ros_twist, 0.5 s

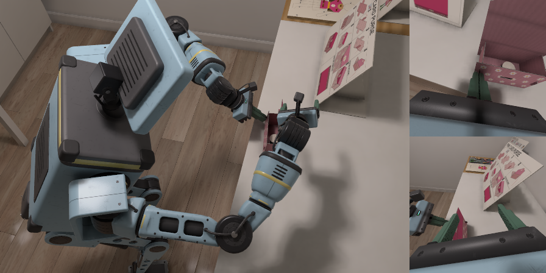R 693 -9 992, 41 79 -47, 91 -31 27, 88. L 604 94 824, 68 -21 -70, -33 -94 -3, 1. Base. Camera 322 -755 2050, 4 56 -83, 98 -19 -8

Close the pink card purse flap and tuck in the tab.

right_twist: {linear: {x: 0.019, y: -0.004, z: -0.063}, angular: {x: -0.09, y: 0.64, z: -0.04}}
right_gripper: {position: 0.088}
left_twist: {linear: {x: 0.000, y: 0.000, z: 0.000}, angular: {x: 0.00, y: 0.00, z: 0.00}}
left_gripper: {position: 0.000}
cmd_vel: {linear: {x: 0.000, y: 0.000}, angular: {z: 0.000}}
